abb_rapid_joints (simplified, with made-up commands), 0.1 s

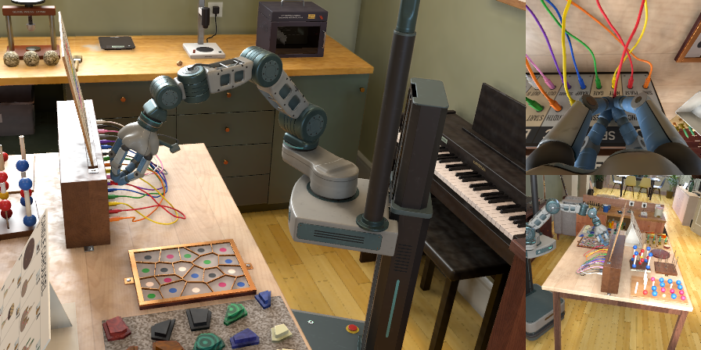R joints 44 -92 36 68 16 48 -37, 617 275 142, 43 21 -88, 24 91 34, 0, tips 0 -10 159, 12 0 158, 0 6 157, -10 0 158. Torso joints 552. Base. Camera 37 1670 925, 12 -88 -45, -98 -17 7
MoveAbsJ [43.6,-91.9,35.7,68.4,15.6,48.1,-37.2], v10, fine, tool0;
g_MoveTo 0.0;
Set_thumb [0.0,-9.7,158.9];
Set_index [12.3,0.0,158.4];
Set_middle [0.0,6.4,156.6];
Set_ring [-10.2,0.0,158.3];
Set_torso [552.4];
Set_base [0.0,0.0,0.0];

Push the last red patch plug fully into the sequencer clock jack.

MoveAbsJ [45.0,-93.1,34.9,69.7,14.6,46.8,-37.4], v60, fine, tool0;
Set_thumb [0.0,17.0,141.0];
Set_index [-24.2,0.0,131.6];
Set_middle [0.0,-25.7,131.2];
Set_ring [25.8,0.0,130.9];
